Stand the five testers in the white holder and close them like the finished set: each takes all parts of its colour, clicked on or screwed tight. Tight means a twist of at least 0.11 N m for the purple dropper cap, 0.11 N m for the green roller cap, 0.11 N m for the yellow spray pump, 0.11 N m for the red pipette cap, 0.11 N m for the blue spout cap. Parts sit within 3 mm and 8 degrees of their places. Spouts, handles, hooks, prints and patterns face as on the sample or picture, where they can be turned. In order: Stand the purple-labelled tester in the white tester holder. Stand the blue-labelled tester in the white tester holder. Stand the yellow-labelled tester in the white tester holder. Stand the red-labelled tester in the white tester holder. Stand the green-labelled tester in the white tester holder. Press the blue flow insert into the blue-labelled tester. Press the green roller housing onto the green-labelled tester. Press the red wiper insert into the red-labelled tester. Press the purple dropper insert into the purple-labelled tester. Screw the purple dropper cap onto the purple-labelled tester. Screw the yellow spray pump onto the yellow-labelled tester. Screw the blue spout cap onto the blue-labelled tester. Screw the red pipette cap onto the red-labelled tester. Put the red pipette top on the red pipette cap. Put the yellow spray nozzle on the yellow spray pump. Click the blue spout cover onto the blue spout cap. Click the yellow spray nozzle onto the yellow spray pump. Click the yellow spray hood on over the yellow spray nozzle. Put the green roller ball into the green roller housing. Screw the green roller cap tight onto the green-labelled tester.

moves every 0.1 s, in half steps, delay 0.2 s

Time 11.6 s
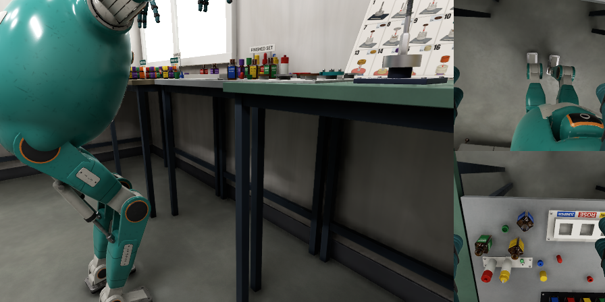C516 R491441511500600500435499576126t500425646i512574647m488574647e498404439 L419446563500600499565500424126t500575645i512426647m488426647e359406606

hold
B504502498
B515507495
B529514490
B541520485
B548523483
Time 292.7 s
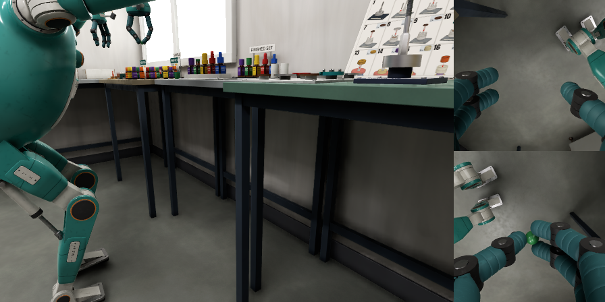C516 R415467538499600500596501530003t500489646i512509647m488509647e456432479 L353463590499600499493499400060t500540646i512463647m488462647e298440627

B540500500
B550500500
B558500500
B562500500
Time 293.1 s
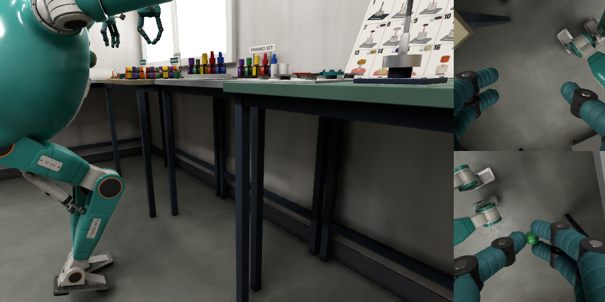C516 R426466545499600500596501530003t500489646i512509647m488509647e465432485 L364463598500600500493499400060t500540646i512463647m488462647e307440634

B563500500
B561500500
B557500500
B550500500
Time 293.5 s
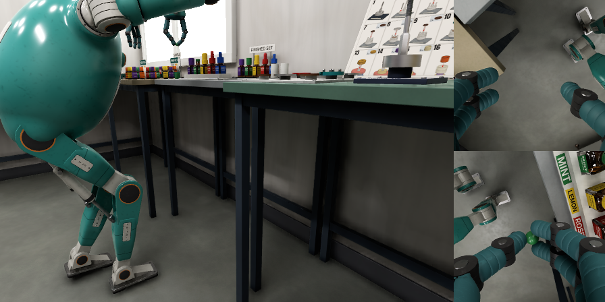C516 R449467562499600500596501530003t500489646i512509647m488509647e486432500 L387463614499600499493499400060t500540646i512463647m488462647e329440649

B541500500
B530500500
B518500500
hold
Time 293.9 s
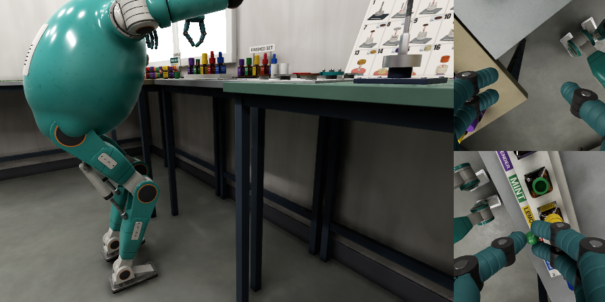C516 R466467574499600500596501530003t500489646i512509647m488509647e504432514 L404463627499600499493499400060t500540646i512463647m488462647e347440662

hold
R492510506502498499500e497494503 L505508503499488498500t500498500i500502500m500502500e489492496 B500500500
R491524520502496499500e494486508 L520522512499478498500t500490500i500510500m500510500e482486494
R490536532500494500500e491486515 L533536522499474498500t500488500i500512500m500512500e491490495
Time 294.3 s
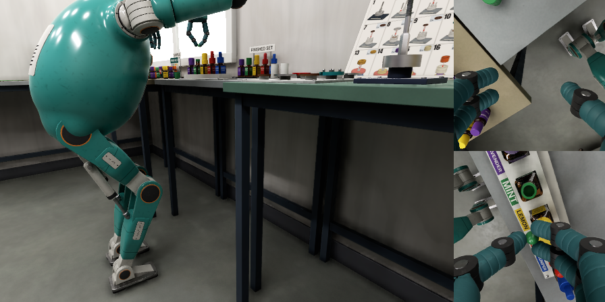C516 R467467575499600500595501530003t500489646i512509647m488509647e508432516 L406463628500600499494499400060t500540646i512463647m488462647e351440665

R486538533500494500500e491490520 L540546527500474500500t500488500i500511500m500511500e504504502
R485532526500494500500e491498520 L548556530500472500500t500496499i500504499m500503499e522518508
R491522518500494500500 L555562532500472500500t500497500i500503500m500503500e530532511
R498512510 L555562532502474499500t500496499i500504499m500503499
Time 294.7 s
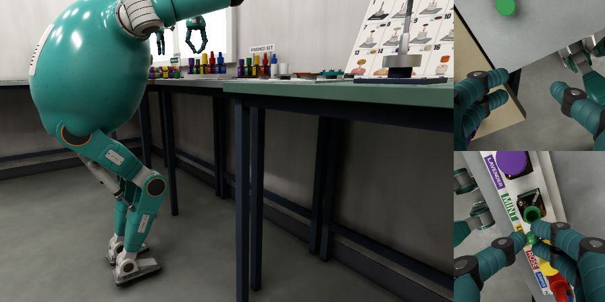C516 R465474582500600500594500534003t500489646i512509647m488509647e506430520 L414472633499600499514499401037t500528646i512473647m488473647e350439665

R500504503 L551556530502474499500t500491498i500508498m500507499
L542546525502474499500t500498500i500502500m500501500
L533538522502474499500t500502501i500498501m500500501
L526528515500474497500i500496501
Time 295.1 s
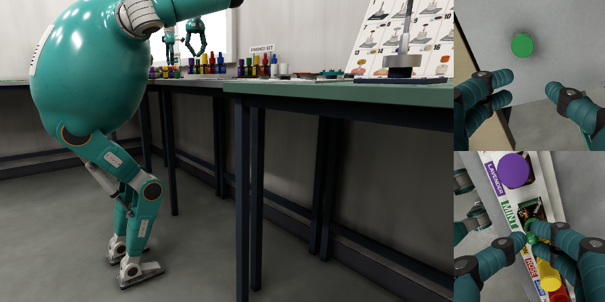C516 R464477583499600500593500536003t500489646i512509647m488509647e506430522 L425485640499600499534499406027t500522644i512479646m488477646e357446667

L517520512499476498500
L509510505500484500500
L503502500
hold
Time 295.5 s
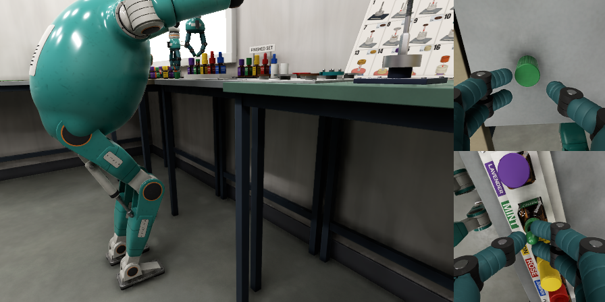C516 R464477583499600500593500536003t500489646i512509647m488509647e506430522 L430491643500600498550499414033t500525646i512476647m488476647e361450668

hold
R503506503 L501512502
R504512505 L503524503
R503514503 L501528502
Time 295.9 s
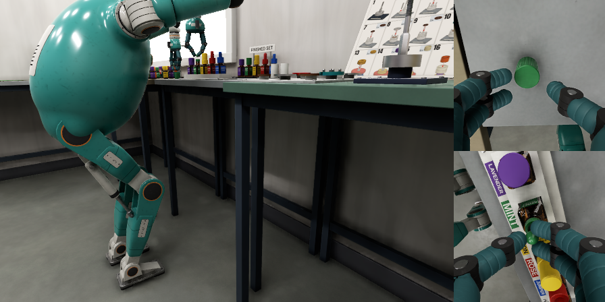C516 R464477583499600500593500536003t500489646i512509647m488509647e506430522 L430491643500600499551499414033t500526646i512475647m488476647e361451668

R501512502 L500524500t500495500i500504500m500505500
R500508500 L500516500i500505500
L500508500t500495500i500505500m500505500
Rt500503499 Lt500495500i500505500m500506500
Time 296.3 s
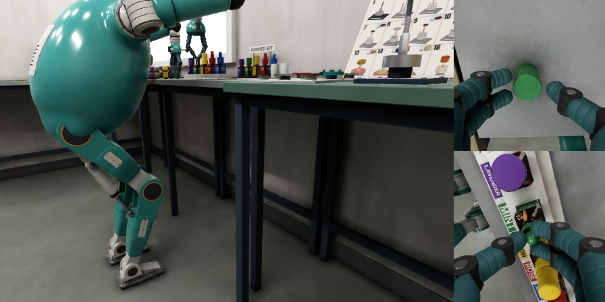C516 R465479584500600500593500536002t500490645i512509646m488509646e506432522 L430497644500600499551499414030t500524646i512477647m488477647e361453668

Lt500495500i500505500m500505500
Lt500499500i500502500m500506500
Lt500495498i500503499m500503499
Lt500490496i500507497m500507497
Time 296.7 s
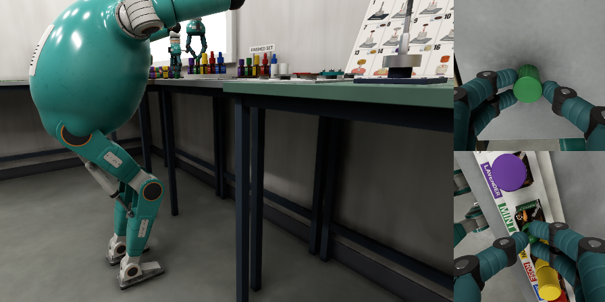C516 R465479584500600500593500536000t500491645i512508646m488508646e506432522 L430498643500600499551499414021t500520646i512481647m488482647e361453668

R500502500t500499500i500502500m500501500 Lt500485494i500510496m500509496
R500500500t500493500i500507500m500507500
Rt500490500i500511500m500510500 Lt500486495i500510497m500510497
Rt500490500m500510500
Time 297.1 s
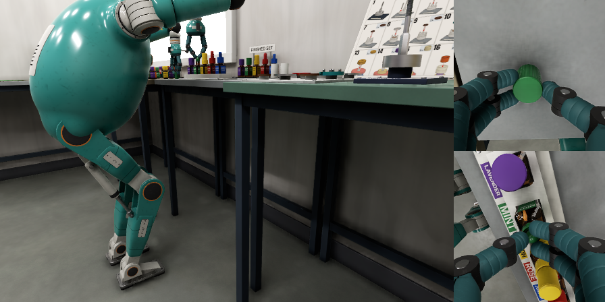C516 R465479584500600500593500536001t500490645i512508646m488509646e506432522 L430498644500600499551499414019t500519645i512482646m488483647e361453668

R500496500t500494500
R500490500
R503478497
R505472493
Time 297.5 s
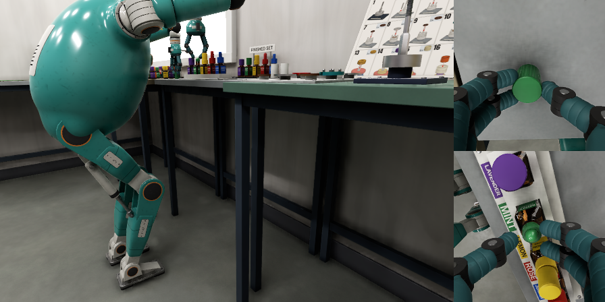C516 R465479584499600500593501536021t500480645i512518646m488518646e506432522 L430498644500600499551499414019t500518645i512481647m488483647e361453668

R509472485
R512476483
R508486488
hold
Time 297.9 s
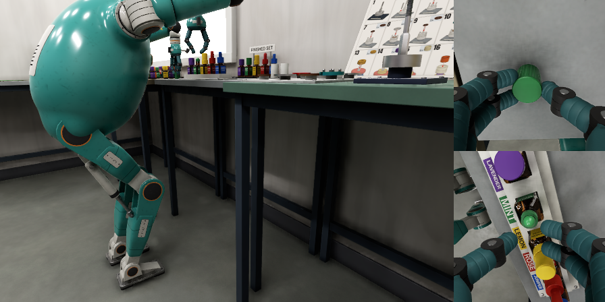C516 R466473582499600500593500536022t500480645i512519646m488519646e506429520 L430498644500600499551499414019t500518645i512481647m488483647e361453668

hold
hold
R509506514t500498500i500502500m500501500
R517514527
R517520527t500499500
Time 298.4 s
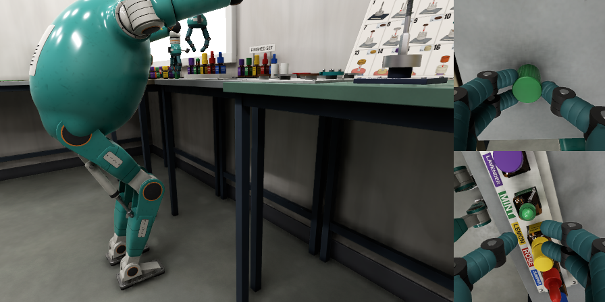C516 R467472581499600500593500536022t500480645i512519646m488519646e507429519 L430498644500600499551499414019t500518645i512481647m488483647e361453668

R512520518
R506516508
R503512503
R500510500
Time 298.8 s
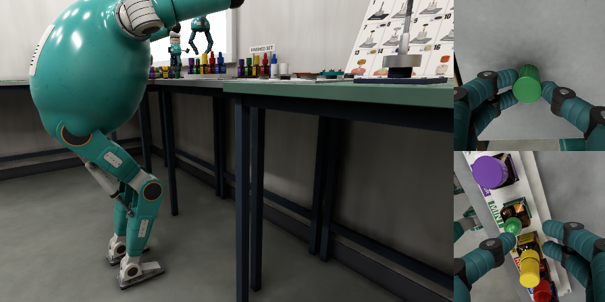C516 R470476586499600500593501536024t500478645i512520646m488520646e506431521 L430498644500600499551499414019t500518645i512481647m488483647e361453668

R500510500
R500508500
R500510500
R500512500t500499501
